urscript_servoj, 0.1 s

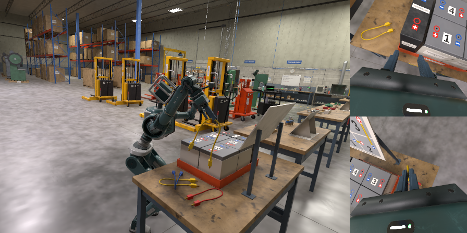R joints 129 62 -62 49 70 -108 -15, 451 -599 473, 65 -2 -76, -4 -100 -1, 6. L joints 74 53 -32 126 81 -99 34, 436 195 295, 60 -32 -73, -48 -88 -1, 50. Torso joints 244. Base. Camera 423 -1536 665, -16 96 -22, 98 18 7
servoj([2.2440, 1.0804, -1.0823, 0.8492, 1.2200, -1.8902, -0.2616]) # right
rq_move(241) # right
servoj([1.2995, 0.9266, -0.5597, 2.1977, 1.4178, -1.7213, 0.5870]) # left
rq_move(138) # left
set_torso([0.244])
set_base([0.000, 0.000, 0.0000])

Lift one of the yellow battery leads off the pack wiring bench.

servoj([2.2200, 1.0473, -1.0804, 0.7466, 1.2159, -1.8298, -0.3415]) # right
rq_move(255) # right
servoj([1.2988, 0.9276, -0.5591, 2.1983, 1.4182, -1.7208, 0.5868]) # left
set_base([0.000, 0.000, -0.0001])
